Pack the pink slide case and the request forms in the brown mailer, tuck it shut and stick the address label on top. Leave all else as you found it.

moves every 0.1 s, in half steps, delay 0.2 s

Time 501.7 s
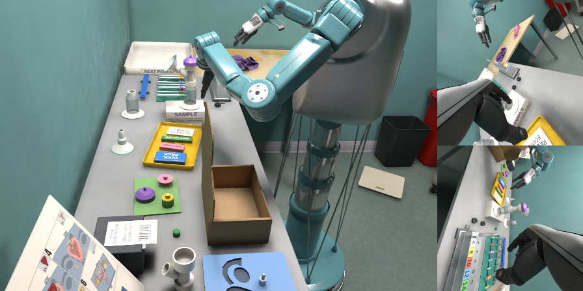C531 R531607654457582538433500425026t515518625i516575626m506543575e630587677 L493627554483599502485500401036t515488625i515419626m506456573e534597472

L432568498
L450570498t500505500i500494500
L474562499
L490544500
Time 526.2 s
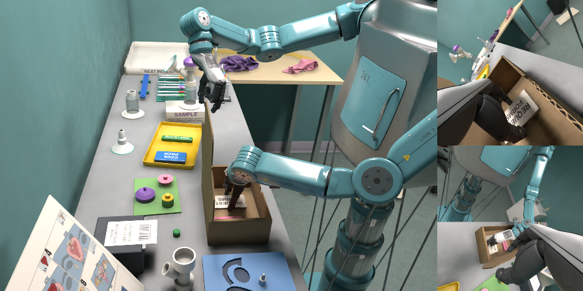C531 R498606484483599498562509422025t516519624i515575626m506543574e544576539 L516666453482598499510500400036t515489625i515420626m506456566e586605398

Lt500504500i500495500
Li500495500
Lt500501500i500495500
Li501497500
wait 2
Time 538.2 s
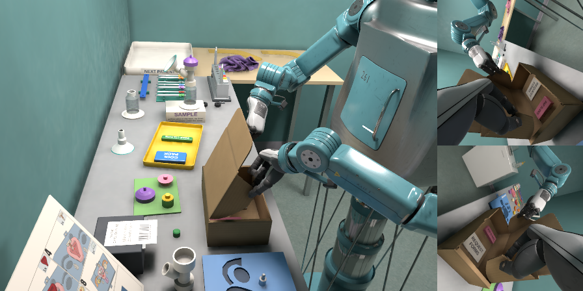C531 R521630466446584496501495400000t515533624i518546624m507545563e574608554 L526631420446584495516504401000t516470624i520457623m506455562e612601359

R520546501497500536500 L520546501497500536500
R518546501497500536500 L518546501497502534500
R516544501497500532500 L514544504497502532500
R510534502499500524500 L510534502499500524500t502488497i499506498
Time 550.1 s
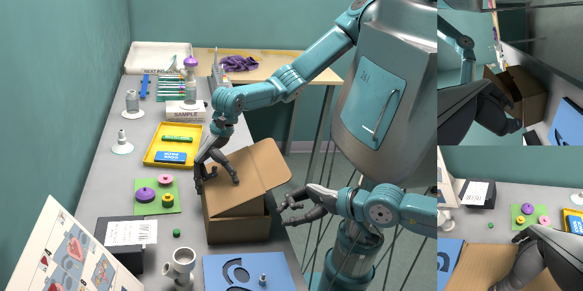C531 R506645440536578448419554524069t516491622i515605623m506544574e559599513 L545639406420559493513507401013t515473624i515434625m506456574e643592348

R508510502507496518500 L518488495501500462500
R508510500507494520500 L514488506501500462500
R510512500507494522500 L513488516503502462500
R510512500507496522500 L511488524503502462500
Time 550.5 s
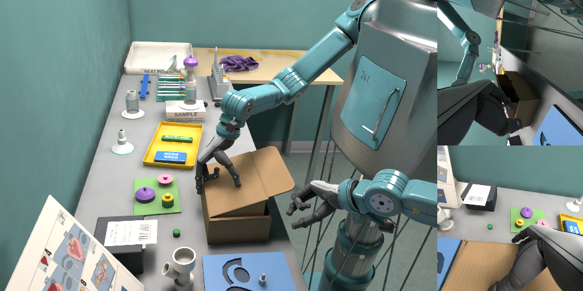C531 R507646440528583452413543524068t516491622i515605623m506544574e561601515 L550637403438578494514504401013t515473624i515434625m506456574e638582342

R508512500507496522500 L509490532501502464500
R508512500505496520500 L505494544501502466500
R506508502504498514500 L500496558501502470500
R504506502502498508500 L495498578501500478500
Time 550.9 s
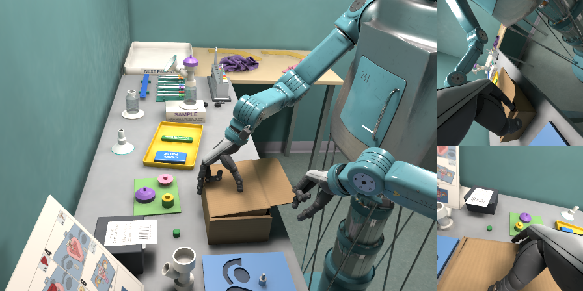C531 R508648440517589457407529523068t516492623i515605623m506544574e563604517 L553635409461592496513502401013t515473624i515434625m506456574e630585343

R502504500 L491502594501500484500
R502504500500500502500 L489506602502500486500
L489512600500500488500
L491524594500500492500
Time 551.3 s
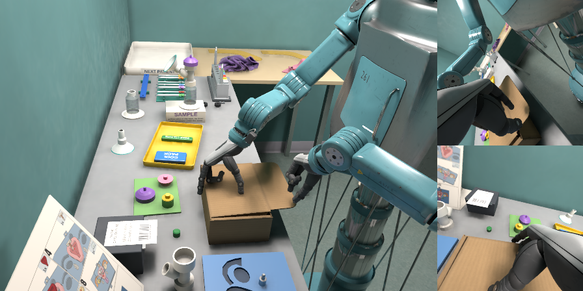C531 R509649440513590458405524522068t516492623i515605623m506544574e565606518 L553635427476597498513501401013t515473624i515434625m506456574e617595352

L493534580
R500502500 L494542556
R500502500500500500500 L497548532
L500550512
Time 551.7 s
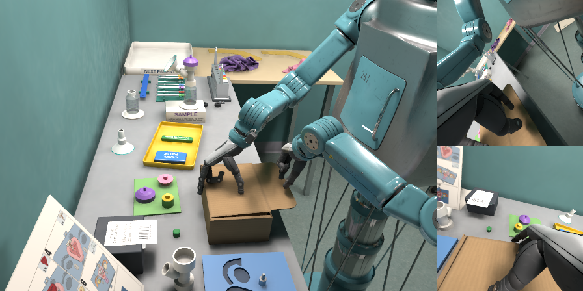C531 R509649440513590458405524522068t516492623i515605623m506544574e565606518 L551641445481598497513500401013t515473624i515434625m506456574e605604367

R500498500500500498500t500498501 L500550502
Rt501496501 L500550498
L498550498
Rt501498500 L500552498
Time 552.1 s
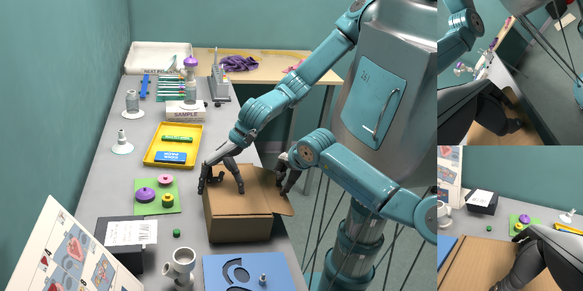C531 R509649440514590458406525523069t514491623i515605623m506544574e565606518 L551651448481598498513500401012t515473624i515434625m506456574e607608371

L498546498
L498534498
Rm500500501 L498524498
hold
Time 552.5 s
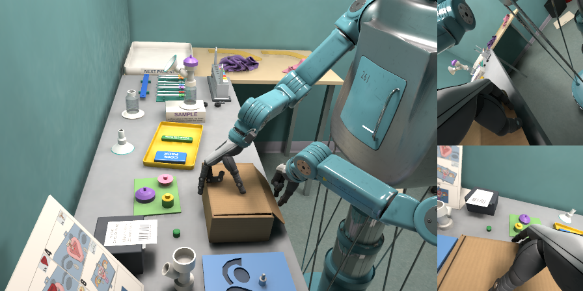C531 R509649441514590458406525522072t515488623i515605623m506544574e565606518 L551660448481598497513500401012t516472624i515434625m506456574e609610373

Lt499501500
hold
hold
Li499499500
Ri499498501 Lt498501500
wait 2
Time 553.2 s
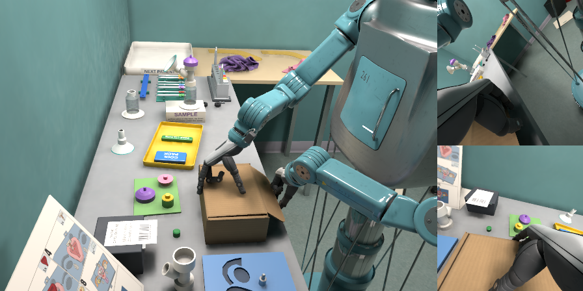C531 R509649440514590458406525522073t515488623i516607623m506544575e565606518 L551662448481598498513500401013t516473624i515434625m506456574e609610373

R500500500500500498500i500495501 L496496500
R500498502498500494500 L494490500
R498494502498502490500 L492480502
R498492504496502486500i499496501 L492474502t498500500
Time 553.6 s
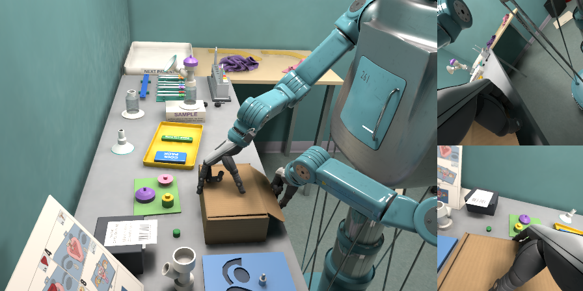C531 R509649441514590458406525522072t515488623i516606623m506544575e564605518 L550662448481598497513500401013t515473624i515434625m506456574e609610373

R498488502495502482500i499493502 L490470502
R498488502495504482500i499490503 L488468500i500499500
R498488500495504482500i499488503 L486466498
R498490500493504482500i499486504 L486468498
